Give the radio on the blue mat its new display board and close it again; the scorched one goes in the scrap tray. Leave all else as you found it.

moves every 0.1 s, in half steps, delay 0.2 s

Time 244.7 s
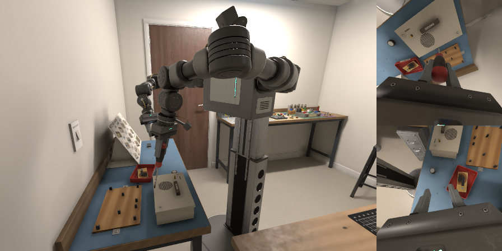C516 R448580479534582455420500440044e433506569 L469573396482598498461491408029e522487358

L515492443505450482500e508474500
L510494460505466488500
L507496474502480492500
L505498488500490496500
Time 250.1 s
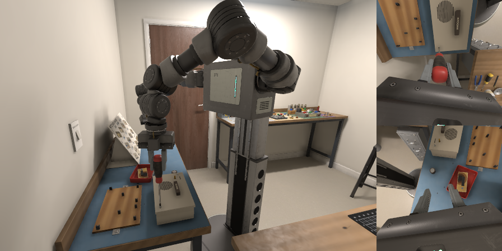C516 R448580479534582455420500440044e433506569 L471575375500600499600500499029e523473361

L500498502500374500500
L500500502500370500500
L500500502500368500500
L500498500500370500500
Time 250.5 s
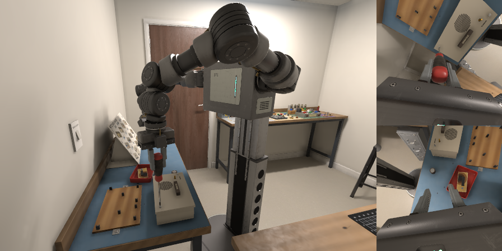C516 R448580479534582455420500440044e433506569 L471574376501600499571500570029e524478359

L500498500500368500500
L500500500500368500500e500512496
L498500500500368500500
L498500502500368500500e500500500
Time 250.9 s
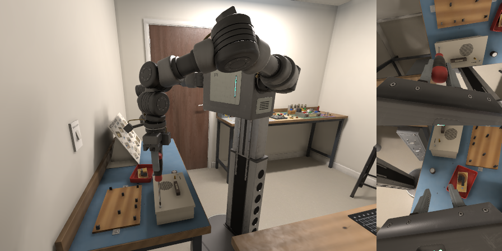C516 R448580479534582455420500440044e433506569 L471574376501600500502500600029e524482357

L500500502500368500500e500500500
L500498500498368500500e500494502
L500498500500368500500e500500500
L500498498500368500500e502500498
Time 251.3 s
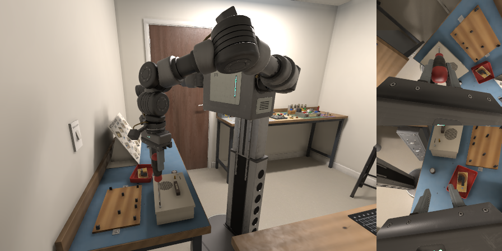C516 R448580479534582455420500440044e433506569 L471574376500600501423500564029e524483356

L500500498500368500500e502506496
L500500498500368500500e502500498
L500500500500370500500e502500498
L502498500500368500500e502498498
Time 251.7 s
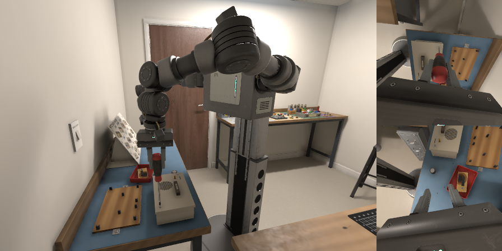C516 R448580479534582455420500440044e433506569 L470574376500600500402500479029e525484356

L502500500500366500500e502500498
L502500498500366500500e502500498
L500500498502368500500e502500498
L500500500502380500500
